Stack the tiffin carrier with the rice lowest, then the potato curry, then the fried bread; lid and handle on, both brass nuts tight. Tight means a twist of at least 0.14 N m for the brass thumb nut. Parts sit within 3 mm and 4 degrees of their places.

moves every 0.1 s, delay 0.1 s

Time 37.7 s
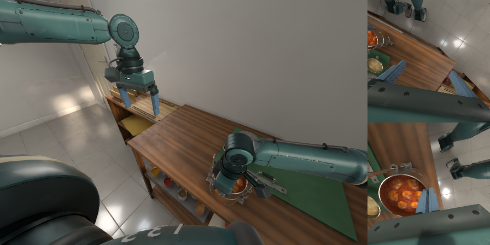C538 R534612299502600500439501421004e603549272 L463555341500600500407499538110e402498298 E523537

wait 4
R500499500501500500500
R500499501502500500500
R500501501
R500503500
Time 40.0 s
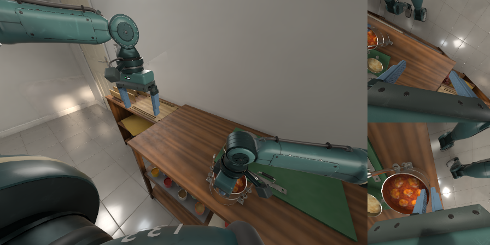C538 R534609299501600502440502420013e603548272 L463556341500600500407499538110e402498298 E523537

R487481483499483500500
R497486494499472500500
R511492509499467500500
R525499526499470500500
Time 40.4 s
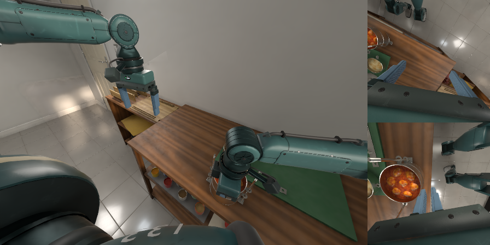C538 R531602295501600501469502405013e602544273 L463556341500600500407499538110e402498298 E523537

R533503536499474500500
R536505540500475500500
R536505541500475500500e507497494
R536505540500476500500
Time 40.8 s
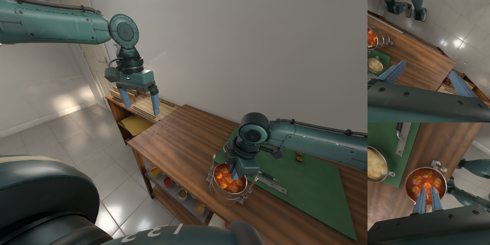C538 R545603311500600501509501400013e607544269 L463555341500600500407499538110e402498298 E523537

R535505540500476500500
R536505540500475500500
R535506540500475500500
R535510539500476500500
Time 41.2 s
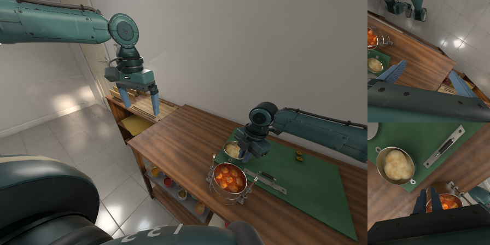C538 R561605329500600500544500410013e607544269 L463555341500600500407499538110e402498298 E523537

R533515536500476500500
R527519531500477500500
R520521524501480500500e485509510
R513518516501486500500e488506508
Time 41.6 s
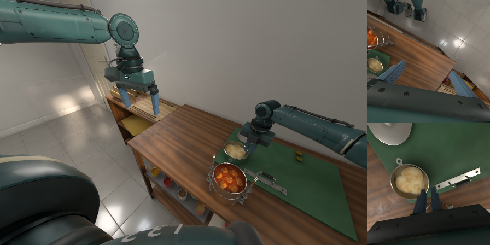C538 R574612344499600499572500431013e601548274 L463555341499600500407499538110e402498298 E523537

R507513509501491499500
R503507504
hold
R499500500500500500500
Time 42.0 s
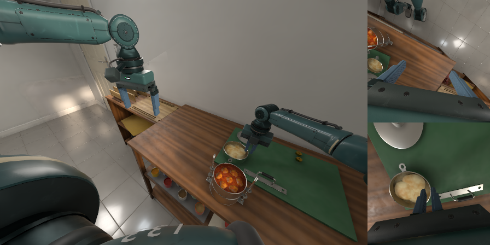C538 R577617348500600500580500439013e597551276 L463556341499600500407499538110e402498298 E523537

hold
hold
R500500500
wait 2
R501506499
R501511497
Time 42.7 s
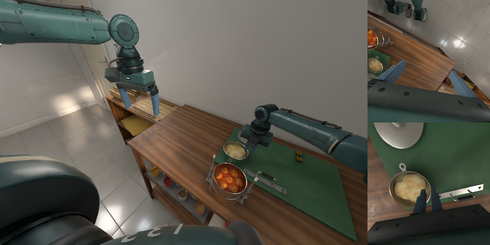C538 R577617348500600500580500440013e597551276 L463556341500600500407499538110e402498298 E523537

R501514497
R501514499
R501512500
R500510500
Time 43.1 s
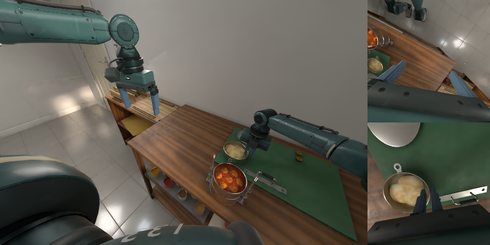C538 R578622347500600500580500439013e597554276 L463556341499600500407499538110e402498298 E523537

R500506500
R500502500
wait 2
R500500500500500500487
hold
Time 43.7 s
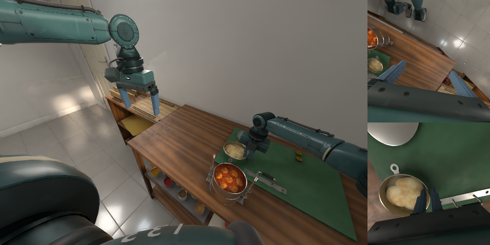C538 R578625347500600500580500439013e597555276 L463556341500600500407499538110e402498298 E523537

hold
hold
hold
hold
R502491503
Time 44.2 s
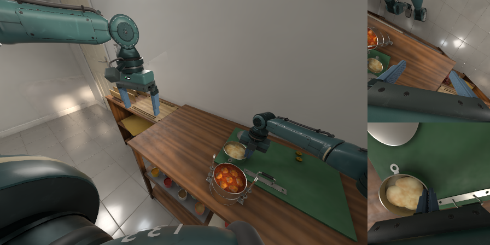C538 R578625347500600500580500440004e597555276 L463556341500600500407499538110e402498298 E523537

R505481505
R507472508500502500500
R509467509500505500500
R510460510501511501500
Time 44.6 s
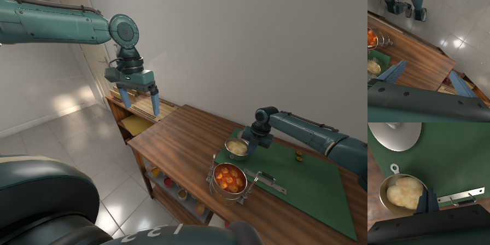C538 R580618349500600500579499439004e596552276 L463556341499600500407499538110e402498298 E523537

R510454511501516501500e496475505
R511450512500518500500
R510449512500518500500
R510450511501518500500
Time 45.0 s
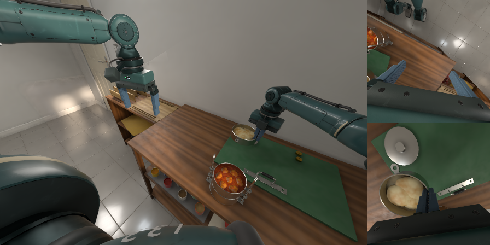C538 R584598353500600500564500423004e593542279 L463555341499600500407499538110e402498298 E523537

R509452508501518500500
R502460501500519500500
R493470494500519499500
R484483485500517499500e521489487
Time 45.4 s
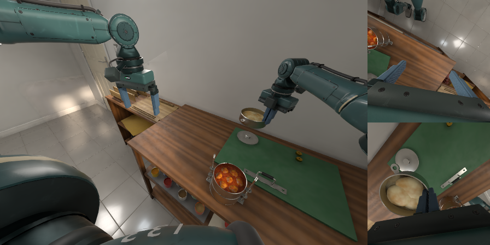C538 R587578356500600500540500408004e587533282 L463555341499600500407499538110e402498298 E523537

R478493476500516500500e530494483
R472499469500517501500e531497480
R466502464500518501500
R463504462500518501500
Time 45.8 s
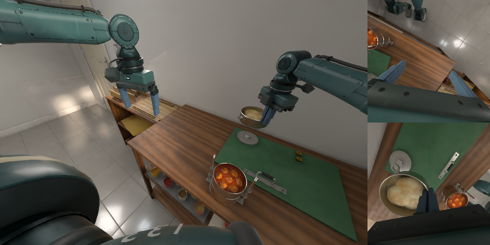C538 R578574347501600500514500401004e598529275 L463556341499600500407499538110e402498298 E523537

R463505462500518501500
R463505461500518501500
R462504461500517501500e507496493
R462503461499517500500
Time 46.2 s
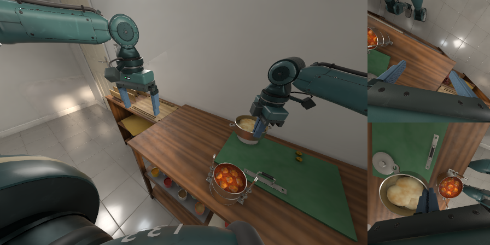C538 R562576330500600501487501401004e606530269 L463555341500600500407499538110e402498298 E523537

R463503462499518500500
R465502464500518501500
R467500466500518501500
R469501468500516500500
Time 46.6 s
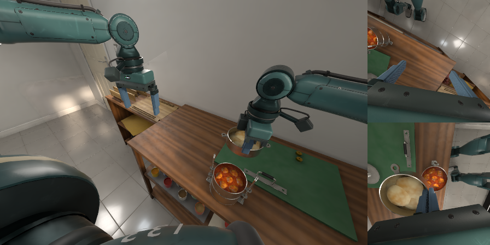C538 R547577313500600500460500408004e607528268 L463555341500600500407499538110e402498298 E523537

R472503471500514500500e493494505
R479507480500510500500e494497505
R489511489500505500500e496502504
R496509495500502501500e499503501
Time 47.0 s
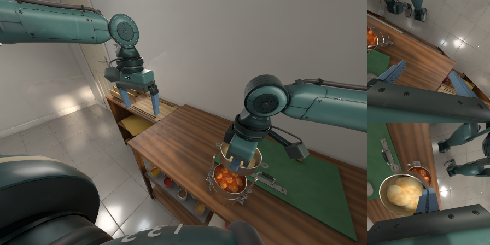C538 R535579301500600500442500419004e604527270 L463555341500600500407499538110e402498298 E523537

R499503499
hold
hold
hold
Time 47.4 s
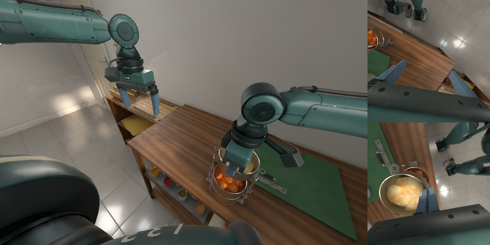C538 R534581299499600500441499420004e604528270 L463555341500600500407499538110e402498298 E523537

R500500500501500499500
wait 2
R500499500
hold
R500500500
R499506500
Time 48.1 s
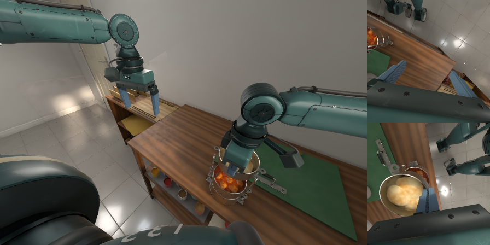C538 R534581299500600500441500420004e603527270 L463555341499600500407499538110e402498298 E523537

R499512500501500500500
R500514500
R500512500501500499500
R499510500
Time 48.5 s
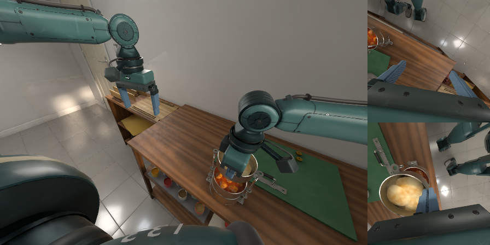C538 R534586299500600501441501420004e604530271 L463555341499600500407499538110e402498298 E523537

R500508500
R500506500
R500505500501500500500
R500503500
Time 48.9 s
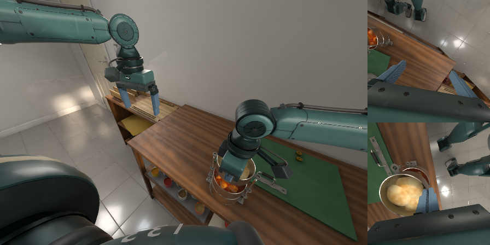C538 R534589299500600501441501420004e603532271 L463555341499600500407499538110e402498298 E523537

hold
hold
R500508500
R500516500
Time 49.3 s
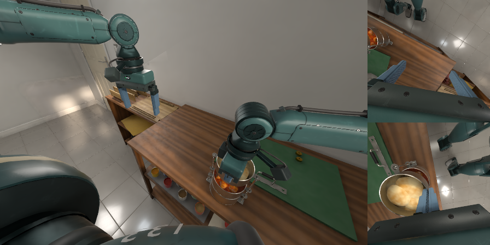C538 R534590299500600502441502420004e604532271 L463555341499600500407499538110e402498298 E523537

R500520500
R500519500
R500514500
R500509500
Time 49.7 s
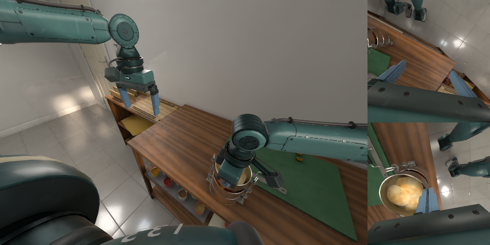C538 R534599299500600502441501420004e603537272 L463555341499600500407499538110e402498298 E523537

R500507499
R500507500
R500504500
hold
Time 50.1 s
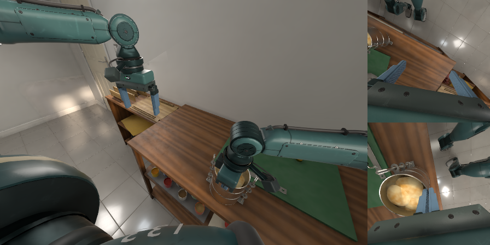C538 R534602299500600502440502420004e603539272 L463555341499600500407499538110e402498298 E523537

hold
E493500
E471499
E440499
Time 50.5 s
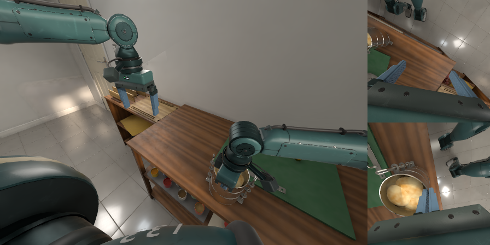C538 R532602300500600502442502419004e603539274 L461555341499600500407499536110e401498297 E522537

E407498
E380497
E364497
E361497
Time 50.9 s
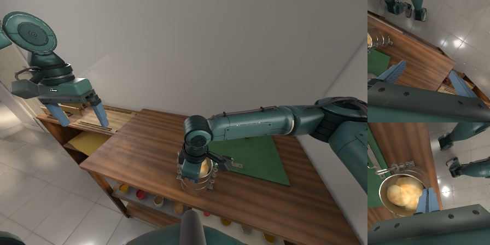C537 R501602307500600502479502402004e576539311 L420556316499600500400499496110e382498251 E499537

E371497
E393498
E426498
hold
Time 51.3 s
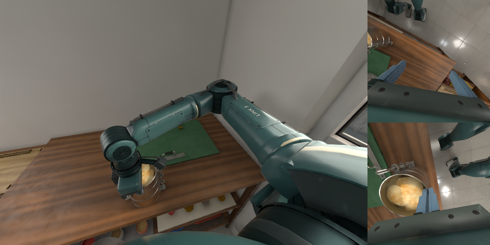C536 R461603296498600502532502405004e523539338 L386556262499600500416499445110e387498187 E467536

hold
hold
hold
hold
hold
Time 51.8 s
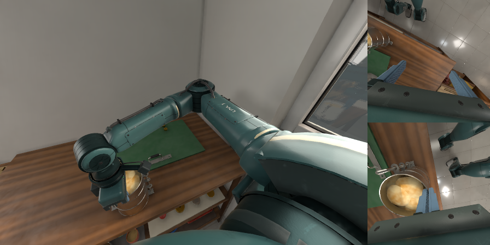C536 R455603292498600501541502409004e512539340 L384556251499600500422499438110e391499176 E462536

hold
R500500500
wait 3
R500500500500500500514
R500500500500500500510
hold
hold
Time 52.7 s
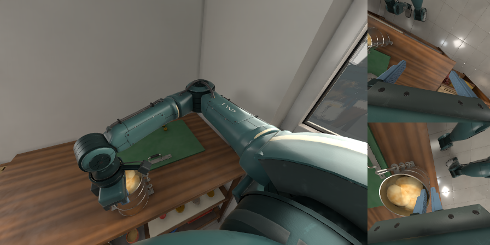C536 R455603292498600501541502409014e513539340 L384556251499600500422499438110e391499176 E462536

R500498500
R500490499
R501483496
R506479485500502500500
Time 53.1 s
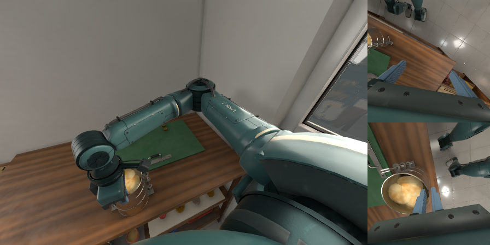C536 R455600292498600501541502409014e513538340 L384556251499600500422499438110e391499176 E462536

R515480479500505500537
R527485487500508500500
R535491503500509500500
R536498523499508500500
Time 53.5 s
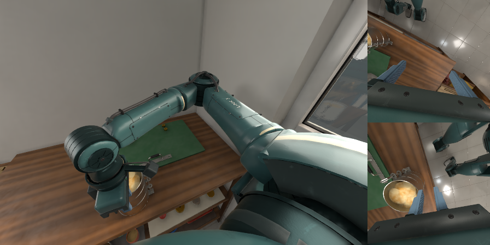C536 R464592286498600502533502406030e514534340 L384556251500600500422500438110e392499176 E462536

R534503538499507499500
R533505543499507499500e561504509
R533504542500506499500e559501503
R533504542500506499500
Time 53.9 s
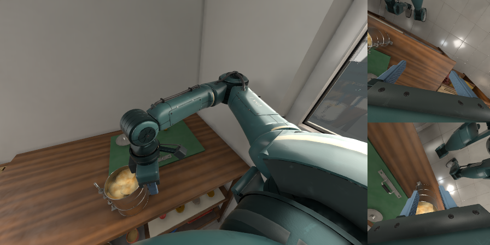C536 R478593302498600500522501402051e537535345 L384556251500600500422500438110e391499176 E462536

R532505543500507500500
R532505543500507500500
R533504543500507499500
R533504542500507499500
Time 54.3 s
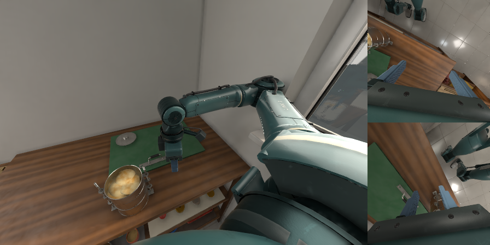C536 R493595321498600500512500401051e563538343 L384556251500600500422499438110e391499176 E462536

R532505542501506499500
R532505543501506499500
R532504543500507500500
R532504542500507500500
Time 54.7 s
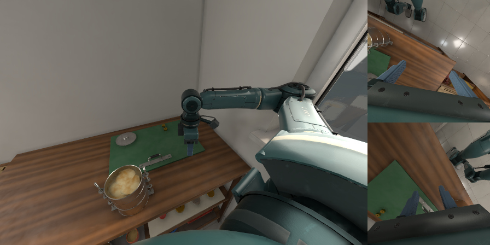C536 R507597340499600500502500400051e581540335 L384556251500600500422500438110e391499176 E462536

R532504542500507500500
R532504542500507499500
R532505542501507499500
R532505542501506500500
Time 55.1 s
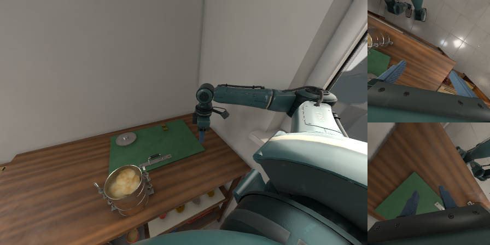C536 R521599359499600500492500400051e590542329 L384556251499600500422499438110e391499176 E462536

R533504543500506500500
R532504543500507499500e500497500 Le500500500
R532504542501507499500
R531504543501507500500
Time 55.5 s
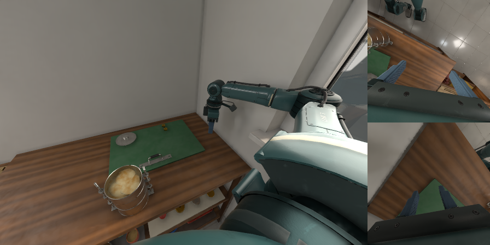C536 R535601378499600500482499402051e591542328 L384556251499600500422499438110e391499176 E462536

R532505543500507500500
R502501502500500500500
hold
hold
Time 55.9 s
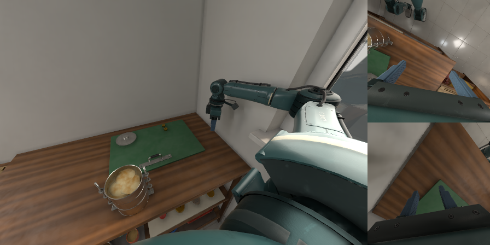C536 R538601381500600500480499402051e591542328 L384556251500600500422500438110e392499176 E462536

hold
hold
R492500501
R483500503
R472500504
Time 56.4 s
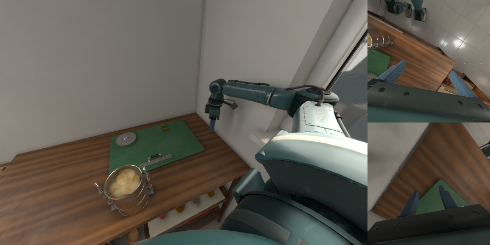C536 R535601381499600500480500402051e590542329 L384556251499600500422499438110e391499176 E462536

R465499505
R462498505
R460498505
R459499506
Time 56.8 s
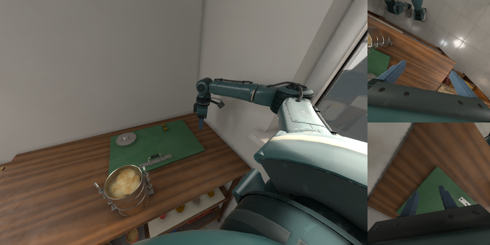C536 R520601383500600499480499402051e580541336 L384556251499600500422499438110e391499176 E462536

R459499506
R460499506
R461498505e466496510
R463498505501500500500
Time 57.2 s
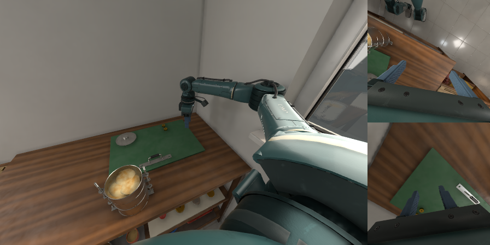C536 R502600386500600499480499402051e565541342 L384556251499600500422499438110e391498176 E462536

R467498505
R475499504
R483500503
R491500501
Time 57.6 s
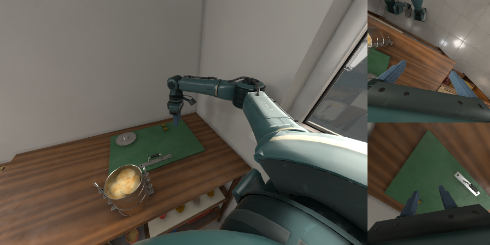C536 R489599388500600500480500402051e552540345 L384556251499600500422499438110e392498176 E462536

hold
hold
hold
B500500503
B500500511
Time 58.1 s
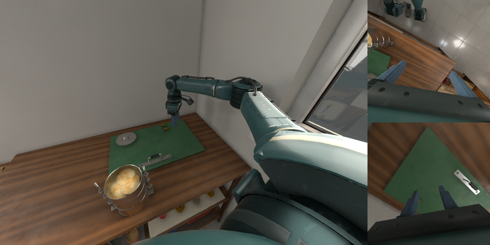C536 R488599388500600500480500402051e550540345 L384556251499600500422499438110e391498176 E462536

B500501522
B501501533
B501501544
B501502553
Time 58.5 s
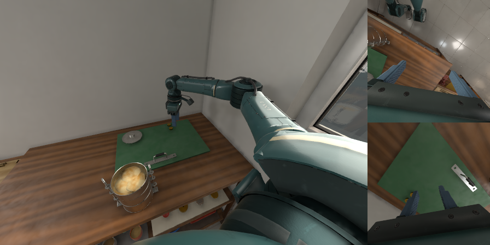C536 R488599388499600500480500402051e550540345 L384556251499600500422499438110e391498176 E462536

B501502561
B502502567
B502502572
B501502575
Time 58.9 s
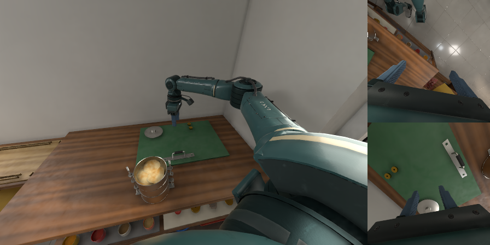C536 R488599388500600500480500402051e550540345 L384556251499600500422500438110e391499176 E462536

B501503577
B501503576
B501502574
B501502570
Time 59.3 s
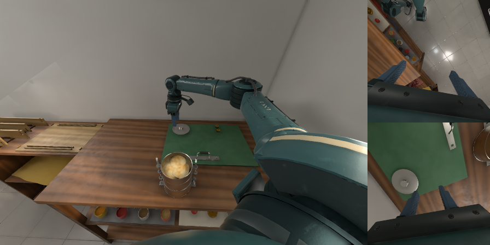C536 R488599388500600500480500402051e550540345 L384556251500600500422500438110e391499176 E462536

B502502564
B502502556
B501501548
B500501538
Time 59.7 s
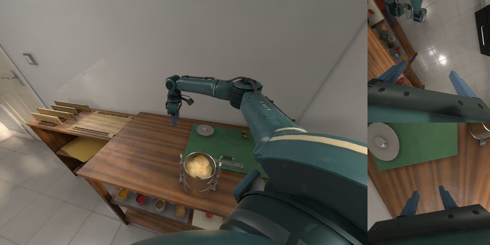C536 R488599388500600500480500402051e550540345 L384556251500600500422500438110e392499176 E462536

B500501528
B500501516
hold
hold
